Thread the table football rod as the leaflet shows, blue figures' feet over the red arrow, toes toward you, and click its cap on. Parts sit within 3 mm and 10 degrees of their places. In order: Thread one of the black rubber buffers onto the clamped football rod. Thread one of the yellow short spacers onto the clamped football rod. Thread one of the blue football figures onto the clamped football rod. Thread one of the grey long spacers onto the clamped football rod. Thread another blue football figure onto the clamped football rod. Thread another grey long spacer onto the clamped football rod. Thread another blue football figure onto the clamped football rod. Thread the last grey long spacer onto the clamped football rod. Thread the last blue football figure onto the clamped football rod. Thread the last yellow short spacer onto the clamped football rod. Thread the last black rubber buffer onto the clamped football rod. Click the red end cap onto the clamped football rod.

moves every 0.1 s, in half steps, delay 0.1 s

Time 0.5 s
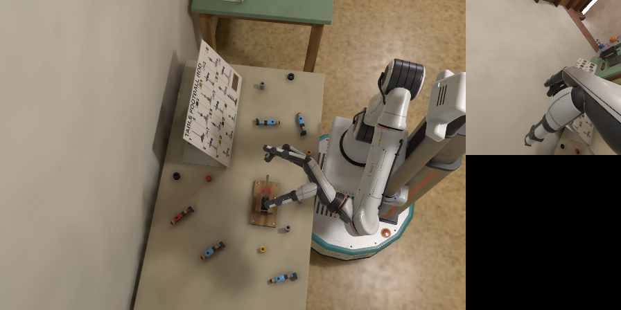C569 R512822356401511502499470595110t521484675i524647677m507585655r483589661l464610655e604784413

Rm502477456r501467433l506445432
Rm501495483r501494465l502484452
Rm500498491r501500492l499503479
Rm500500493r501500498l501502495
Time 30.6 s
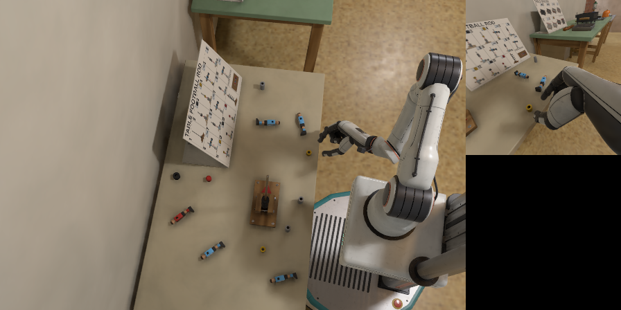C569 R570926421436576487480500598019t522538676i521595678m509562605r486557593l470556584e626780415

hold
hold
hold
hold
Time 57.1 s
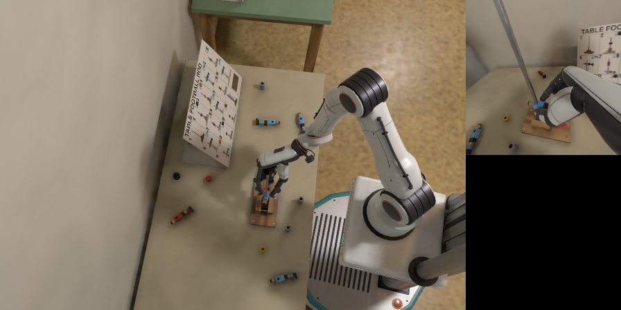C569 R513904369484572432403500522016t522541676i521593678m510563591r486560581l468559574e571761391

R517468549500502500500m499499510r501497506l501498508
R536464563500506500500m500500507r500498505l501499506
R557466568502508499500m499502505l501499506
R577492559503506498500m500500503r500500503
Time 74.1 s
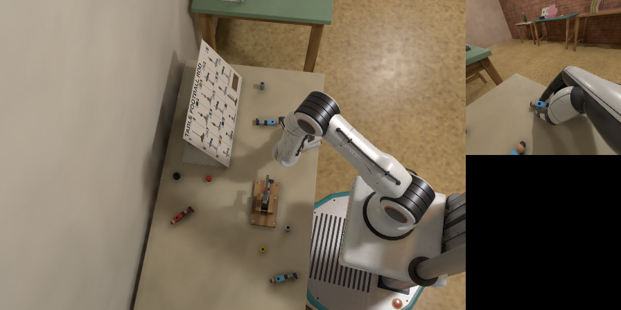C569 R552933453485574565597500523001t521549676i523583678m509562597r486557586l470557578e545786389

R499450498502472499500
R495444496503460501500m500500496r500501496l500501497
R488442494501452502500m500500496l500501497
R482440491500448500500
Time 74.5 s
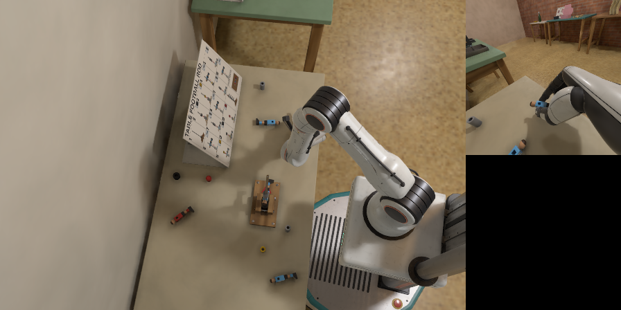C569 R550922453470574560589500545002t521550676i523583678m509562593r486558582l469558574e553774388

R475440488500446500500t503518495m500501497r499502498l500501499
R468442486501446502500
R464444483501446502500
R462442480501446502500
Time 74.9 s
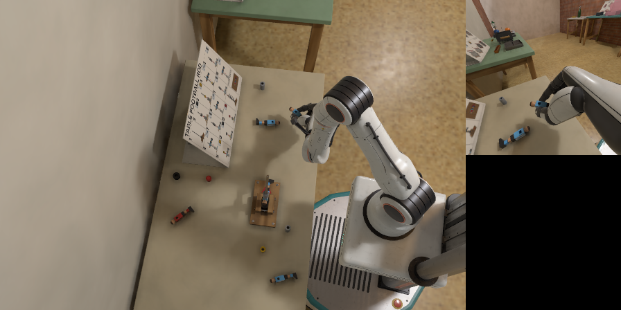C569 R543909449449575543564500577002t521550676i523583678m509563589r486560580l469559572e565761387

R458440478501446502500
R457440473501446502500
R455440470500446500500
R458440468498450501500
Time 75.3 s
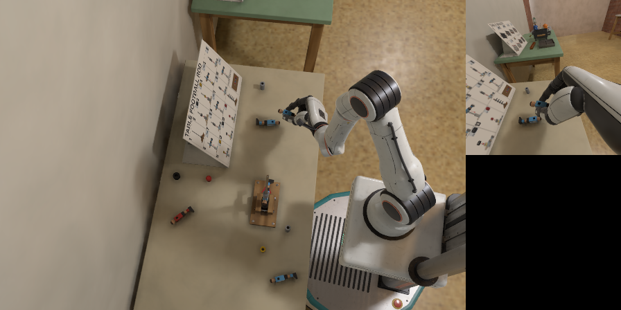C569 R533897442436575520530500595002t521550677i523583678m509563589r486560580l469559572e579750382

R459440465498452501500
R462440463499454503500
R464440462501454502500
R467440459500456500500
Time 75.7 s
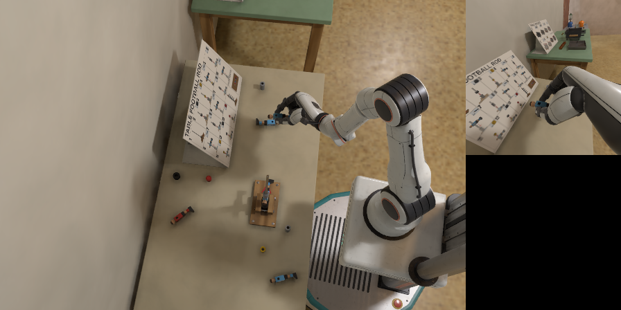C569 R523884433433574497495500600002t521550677i523583678m509563589r486560580l469559572e589742373

R470440457498460501500
R473438453498460501500
R473440450498460501500
R474434445500458500500
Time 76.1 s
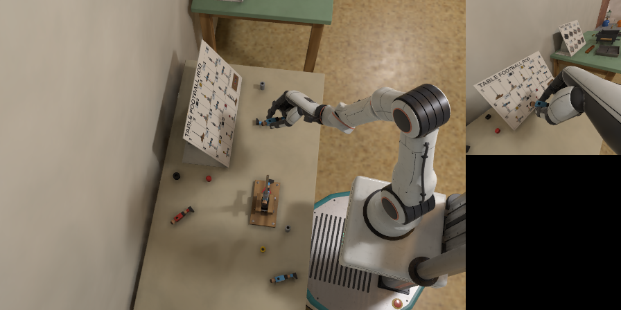C569 R517872422437575478466500594002t521550677i523583678m509563589r486560580l469559572e596737362

R477430438500458500500
R480424429498454501500
R482420420498450501500
R487420414498448501500
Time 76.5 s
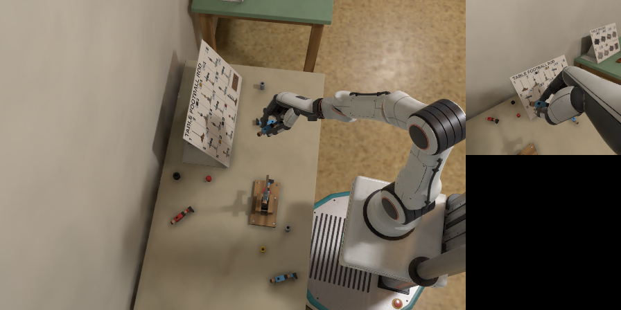C569 R512857407448575459438499578002t521550677i523583678m509563589r486560580l469559572e602734349

R491422409497448499500
R494428407497448499500
R496434406498446501500
R498450412497448499500
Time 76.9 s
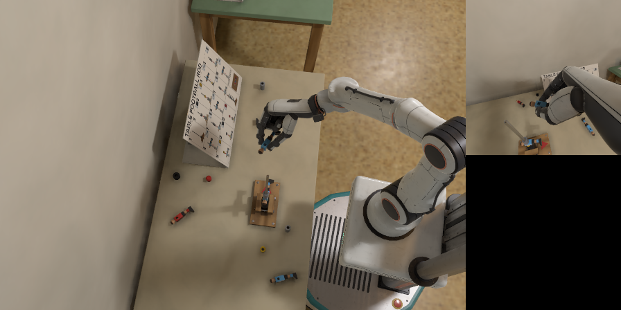C569 R511841386467575443413500550002t521550677i523583678m509563589r486560580l469559572e607733340

R498470423496456501500
R497490439496464501500
R497506453497472502500
R497516471497482502500
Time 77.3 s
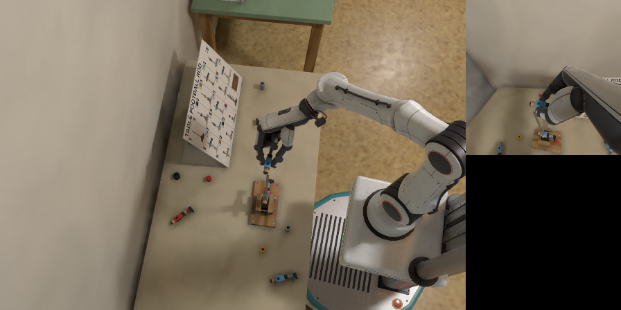C569 R512836370486575436402500521002t521550677i523583678m509563589r486560580l469559572e606733342

R497518485
R498512494498498501500
hold
Rt504518494m500501500r500501499
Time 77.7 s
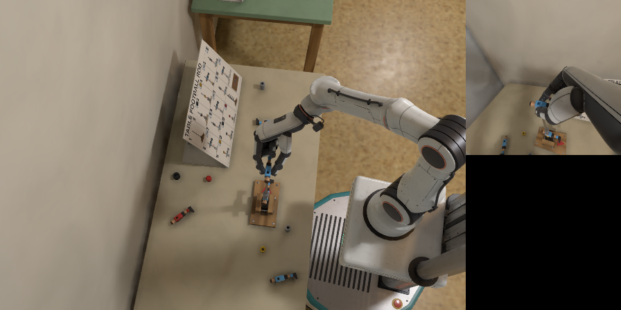C569 R512839367490575434401500516002t521550677i523583678m509563589r486560580l469559572e604733344

hold
hold
R502500503500504500500
R502502506500508500500
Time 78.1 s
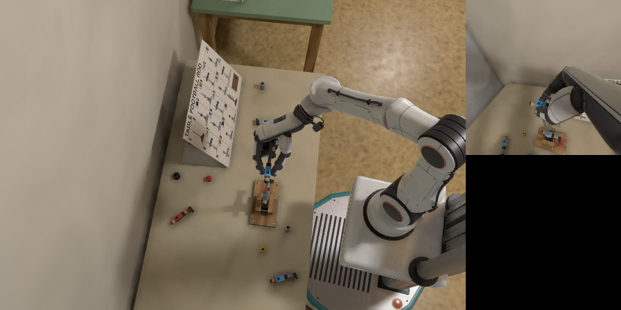C569 R512839367489575434401500516002t522550676i523583678m509564589r486561579l469559572e604733344

R502506503500508500500
R501508502
R500508500500500500500
R500508500
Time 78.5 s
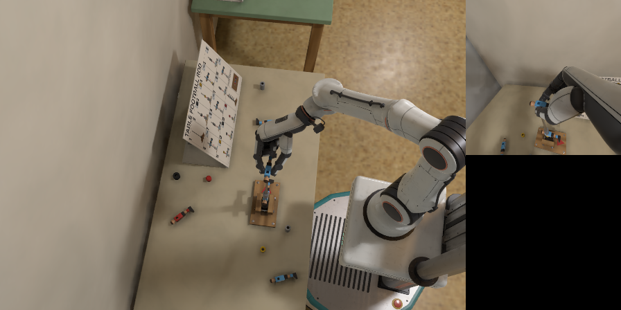C569 R512841367487575435402500520002t522550676i523583678m509564589r486561579l469559572e604733344

R500508500
R502508499
R502508499
R500510500
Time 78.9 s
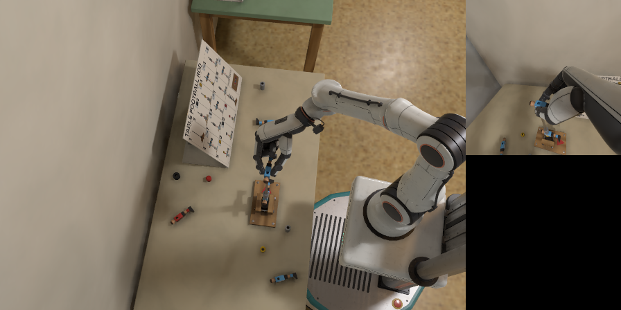C569 R512843367487574435402500520002t523550676i523583678m509564589r486561579l469559572e603733345

R500510500
R498508501
R498504501
hold
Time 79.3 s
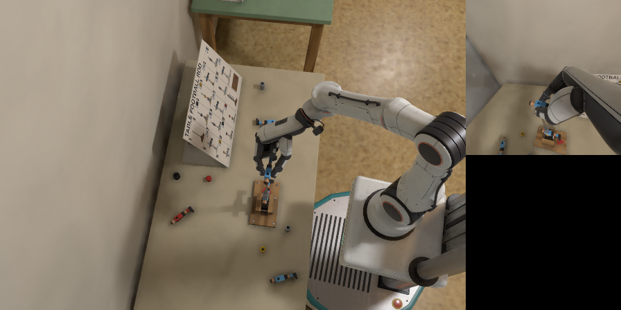C569 R512845367487574434402500520003t523549677i523583678m509564589r486561579l469559572e602733346

R500500500
Rt501518494
hold
hold
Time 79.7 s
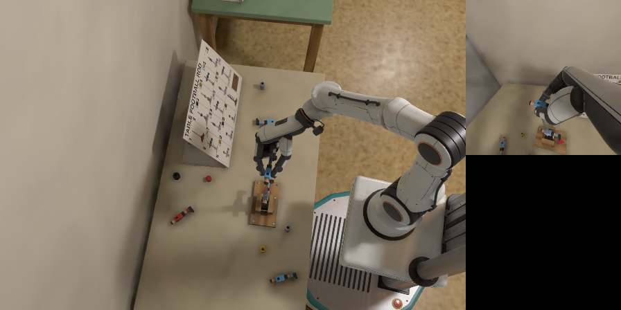C569 R512845367487574434402500520003t523550676i523583678m509564589r486561579l469559572e602733346

hold
hold
R500514500
R500530500
R500548500
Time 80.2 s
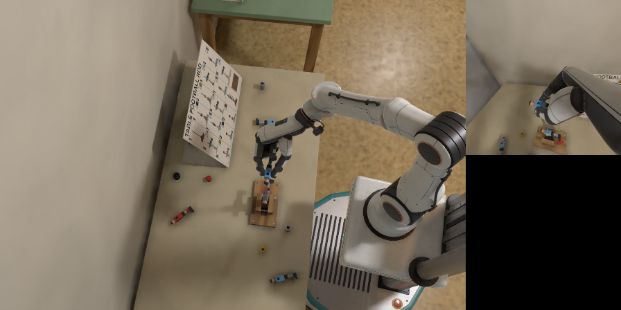C569 R512847367487574435402500520003t523550676i523583678m509564589r486561579l469559572e601733348

R501560502
R501572502
R499584503
R499586503
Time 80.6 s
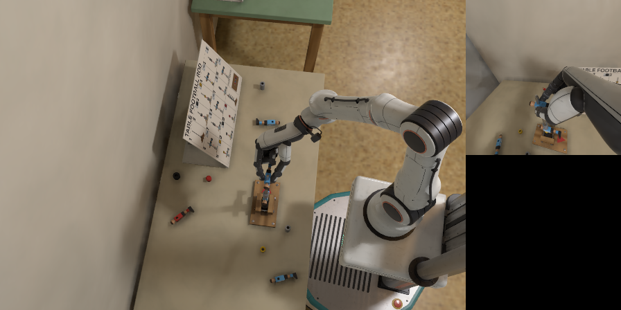C569 R512861367487574434402500519003t523549676i523583678m509564589r486561579l469559572e592737359

R501588502
R501580502
R501572502
R501560502
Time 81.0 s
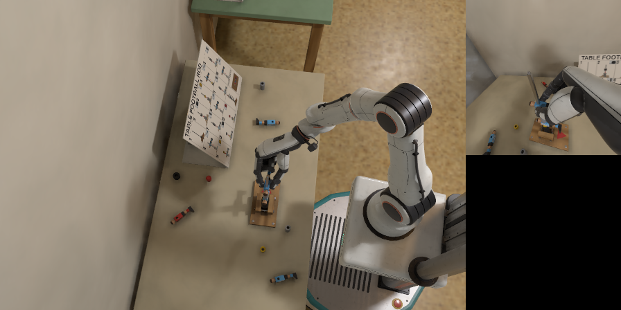C569 R512879367487574434402500519003t523549676i523583678m509564589r486561579l469559572e581744373

R501548502
R501532502
R501520502
R501508502
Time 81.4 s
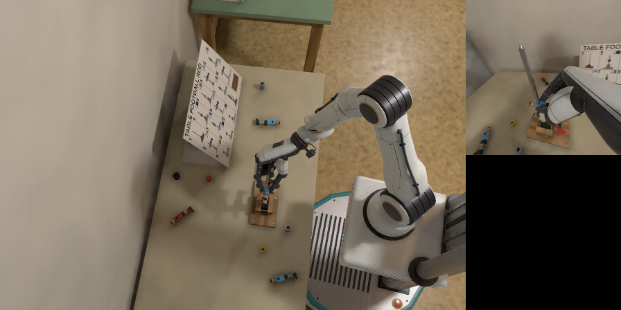C569 R512889367487574434402500520003t523549676i523583678m509564589r486561579l469559572e576749379

hold
hold
R499498503t500514496i501487496
Rt500505499i500496499
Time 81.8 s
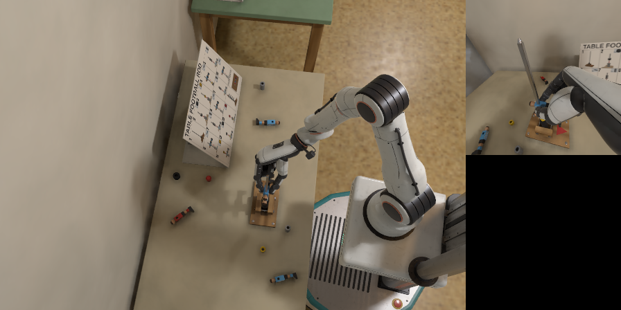C569 R512890367487574435402500520003t523549676i523583678m509564589r486561579l469559572e576749379

R501496504t500499500i500501500
Rt500499500i500501500
R501496504t500498500i500502500
R502494503t500498500i500502500
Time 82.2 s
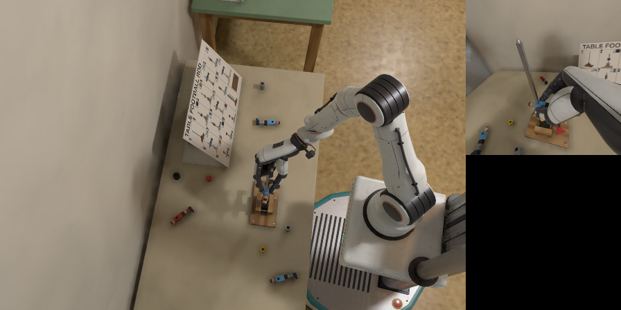C569 R512890368487575435402500520006t523547677i523585678m509564589r486561579l469559572e577749379

R503486508t500495500i500506500m500499502r500499502l500499502
R505478514t499491500i499509500m500501505r500496504l500500504
R508470536t499493500m500499507r500497509l500499505
R513468561500502500500i499505500m499498511r500499506l501497508
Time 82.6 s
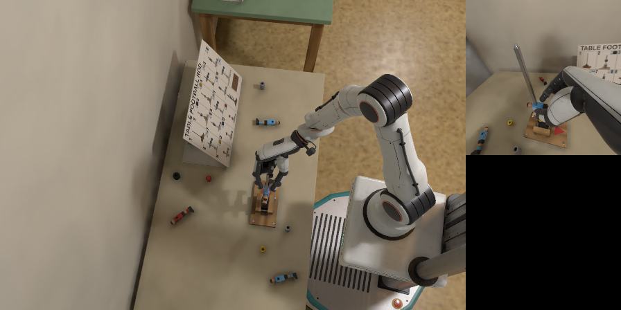C569 R513887370487575435402500520016t522540677i522592678m509564593r486558582l468559575e580747378

R518472590498508501500r500500504
R521482605498516501500m499501505r500500503l501499503
R519500613500528500500m500500503r500500503l501500502
R516518615500538500500m500500503r500500503l501500502
